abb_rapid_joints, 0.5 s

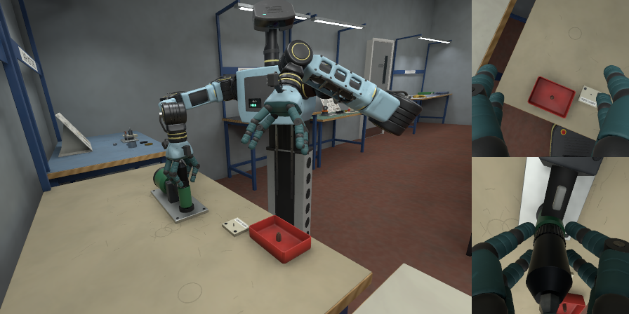R joints 77 26 -85 86 79 -88 -118, 505 -85 123, 0 0 -100, -100 4 0, 31, tips 18 -24 131, 19 24 131, -19 24 131, -19 -24 131. L joints 45 56 -29 126 -127 100 -41, 504 266 281, 55 4 -83, 7 -100 0, 112, tips 19 66 131, 19 -66 131, -19 -66 131, -19 66 131. Torso joints 724. Base. Camera 948 521 399, -74 -62 -27, -63 78 -6
T_ROB_R: MoveAbsJ [77.4,26.3,-85.0,85.8,78.8,-88.5,-118.4], vmax, fine, tool0;
T_ROB_R: g_MoveTo 31.4;
T_ROB_R: Set_thumb [18.4,-23.9,130.5];
T_ROB_R: Set_index [18.6,23.7,131.0];
T_ROB_R: Set_middle [-18.6,23.9,130.7];
T_ROB_R: Set_ring [-18.6,-23.5,131.1];
T_ROB_L: MoveAbsJ [45.5,56.5,-29.1,126.1,-126.7,99.8,-41.2], vmax, fine, tool0;
T_ROB_L: g_MoveTo 111.7;
T_ROB_L: Set_thumb [18.6,66.0,130.9];
T_ROB_L: Set_index [18.6,-66.0,131.2];
T_ROB_L: Set_middle [-18.6,-65.7,131.3];
T_ROB_L: Set_ring [-18.6,65.8,131.2];
Set_torso [723.7];
Set_base [0.0,0.0,0.0];

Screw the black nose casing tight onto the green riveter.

T_ROB_R: MoveAbsJ [77.8,26.6,-85.6,86.2,79.0,-87.9,-147.8], vmax, fine, tool0;
T_ROB_R: g_MoveTo 31.8;
T_ROB_R: Set_thumb [18.6,-24.4,130.5];
T_ROB_R: Set_index [18.6,23.8,130.9];
T_ROB_R: Set_middle [-18.6,24.3,130.7];
T_ROB_R: Set_ring [-18.6,-23.6,131.1];
T_ROB_L: Set_thumb [18.6,66.2,130.8];
T_ROB_L: Set_index [18.6,-66.2,130.7];
T_ROB_L: Set_middle [-18.6,-65.7,131.2];
T_ROB_L: Set_ring [-18.6,66.2,131.1];
Set_base [0.1,0.1,0.0];
